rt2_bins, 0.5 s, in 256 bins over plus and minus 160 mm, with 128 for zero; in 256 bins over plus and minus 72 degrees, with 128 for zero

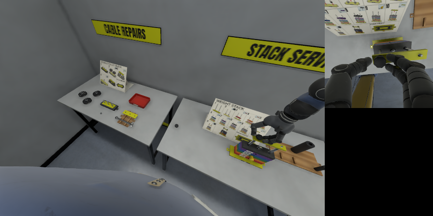R 649 -366 287, 0 1 -100, -19 -98 -1, 37, tips 0 -31 177, 15 29 178, -15 29 178. Base. Camera 127 25 886, 59 29 -75, 43 -90 -1

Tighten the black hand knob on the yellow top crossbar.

0 127 128 128 128 128 219 193 128 128 128 128 128 128 128 128 128 128 128 128
